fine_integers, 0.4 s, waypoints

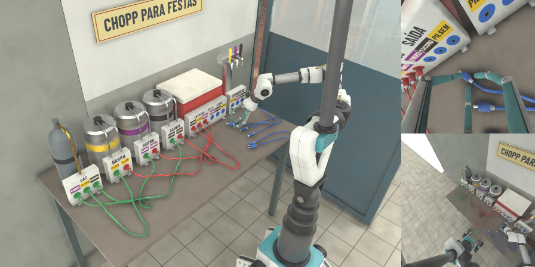R 615 -201 823, 44 27 -86, -73 -46 -51, 34, tips 0 -23 200, 21 12 200, -20 12 200. Base. Camera -389 1072 1973, 56 -56 -61, -70 -71 1
61534,-20077,82340,-23167,12821,-3551,3417,0,-2334,19953,2065,1193,19971,-2008,1176,19984,0,0,0

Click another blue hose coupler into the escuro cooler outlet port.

61592,-20094,81110,-23068,12982,-3589,3425,0,-2339,19950,2069,1207,19965,-2028,1177,19983,8,-36,1
